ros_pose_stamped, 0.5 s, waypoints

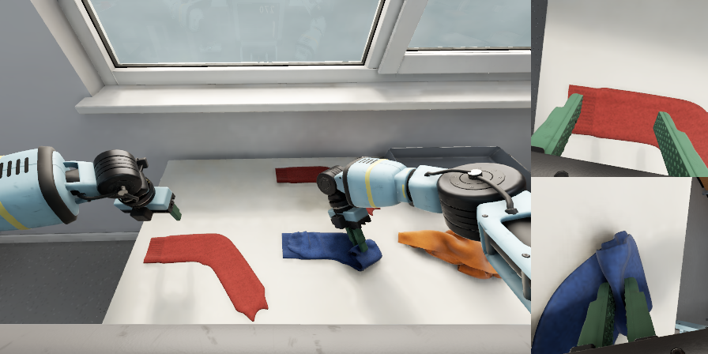R 418 -275 790, -66 -39 -64, -54 -34 77, 12. L 464 280 879, 17 0 -99, 0 -100 0, 70. Base. Head 0 48. Camera 156 0 1379, 67 0 -74, 0 -100 0
right_pose: {position: {x: 0.4176, y: -0.2746, z: 0.7901}, orientation: {x: 0.791, y: -0.442, z: -0.213, w: 0.366}}
right_gripper: {position: 0.0119}
left_pose: {position: {x: 0.4637, y: 0.2802, z: 0.8793}, orientation: {x: -0.996, y: 0.001, z: -0.084, w: 0.001}}
left_gripper: {position: 0.0704}
base: {forward: 0.0000, left: 0.0000, turn_left: 0.000}
head: {pan: 0.000, tilt: 0.837}

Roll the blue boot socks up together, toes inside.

right_pose: {position: {x: 0.4136, y: -0.2766, z: 0.7941}, orientation: {x: 0.788, y: -0.446, z: -0.212, w: 0.368}}
right_gripper: {position: 0.0242}
left_pose: {position: {x: 0.4641, y: 0.2802, z: 0.8794}, orientation: {x: -0.996, y: 0.001, z: -0.084, w: 0.001}}
base: {forward: 0.0002, left: -0.0002, turn_left: 0.000}
head: {pan: 0.000, tilt: 0.836}
